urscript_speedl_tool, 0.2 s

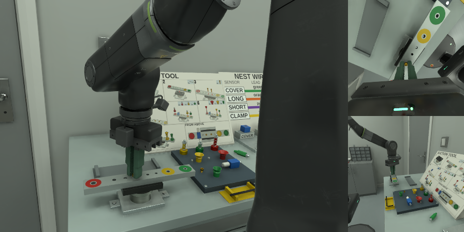R -71 281 472, 0 100 0, 85 0 -53, 9. Base. Camera 364, 2 29 96, 100 -7 0

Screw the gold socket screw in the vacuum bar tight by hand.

speedl(in_tool([-0.001, 0.005, 0.001, 0.00, -0.01, 2.26]), a=5)
rq_move(254)
set_base([0.000, 0.000, 0.00])
